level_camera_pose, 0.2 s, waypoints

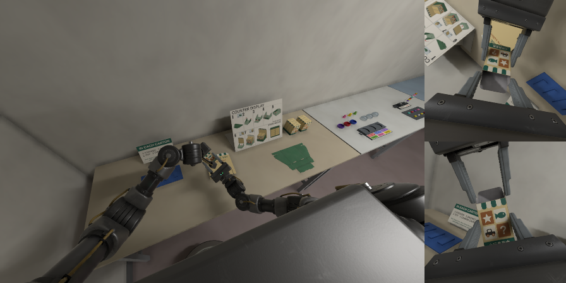R -17 650 439, -66 -25 71, 72 -48 51, 60. L -49 595 432, 13 80 58, -71 48 -51, 62. Base. Camera 1634, 0 75 66, 100 0 0
R496663360434475571572452551060 L488649358513580558429548449062 B500500500

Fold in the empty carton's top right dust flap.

R496663360434476571571452551058 L488649358513580558429548449008
